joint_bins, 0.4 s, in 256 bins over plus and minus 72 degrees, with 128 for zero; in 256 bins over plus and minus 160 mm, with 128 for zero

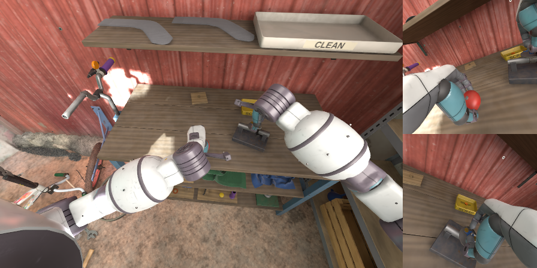R joints 69 33 -58 113 23 -93 67, 704 -65 900, 0 1 -100, 99 -15 0, 9, tips 24 36 133, 26 77 136, 8 55 87. L joints 32 33 -42 134 -16 -94 75, 560 132 858, 29 -5 -95, -86 -45 -24, 50, tips 21 -22 153, 33 -92 154, 9 -93 154. Torso joints 483. Base. Camera 186 22 1439, 59 18 -79, 29 -96 0

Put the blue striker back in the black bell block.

128 128 128 128 128 128 128 19 128 130 128 128 128 128 128 128 132 128 127 128 128 128 127 128 76 128 128 128 128 128 128 128 128 128 128 128 128 128
